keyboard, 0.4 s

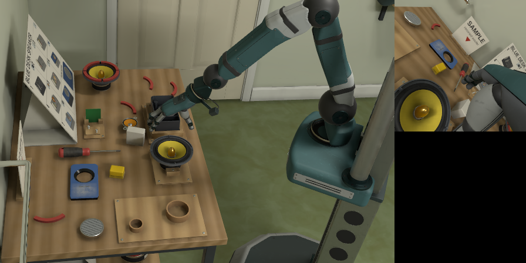R 34 1130 1369, -4 99 14, -99 -2 -15, 96, tips 15 -18 120, 21 110 122, 4 110 123. Base. Camera 1278, 7 64 77, 99 -10 0

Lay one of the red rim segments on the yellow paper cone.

> a42 r5 w82 i2 e5 x12 thumb 0 12 4 index 0 -19 2 middle 0 -18 1
